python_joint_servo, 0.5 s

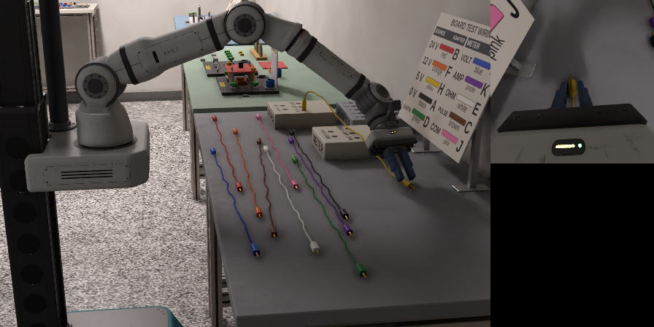R joints 11 63 64 -64 51 -71, 777 -294 27, 17 -75 -65, -98 -22 0, 20. Torso joints 462. Base. Camera 218 -1826 590, 11 94 -32, 99 -12 -1
arm.servo_j([0.186, 1.093, 1.118, -1.123, 0.892, -1.244])
arm.gripper.move(0.020)
torso.move(0.462)
base.move(0.000, 0.000, 0.000)

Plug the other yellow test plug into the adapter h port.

arm.servo_j([0.190, 1.116, 1.106, -1.134, 0.883, -1.233])
